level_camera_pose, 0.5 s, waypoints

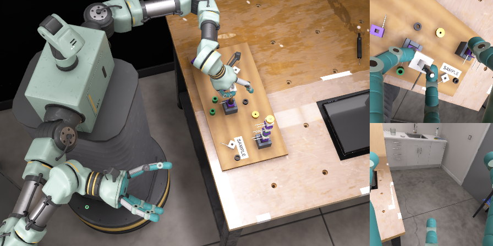R -89 1186 334, 98 7 -20, -21 35 -91, 142, tips 0 -82 147, 71 41 147, -71 41 147. L 144 1559 837, 43 90 1, 88 -42 -23, 54, tips 0 62 147, 29 -18 147, -8 -4 147. Camera 1749, -2 91 41, 100 2 0
R478796334598507480479535409142t500500500i500500500m500500500 L536890459543590501588458477054t500500500i500500500m500500500

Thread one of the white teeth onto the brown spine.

R478796334598507480478535409142 L536908459551586501584451476039t500500499i491503498m509498496
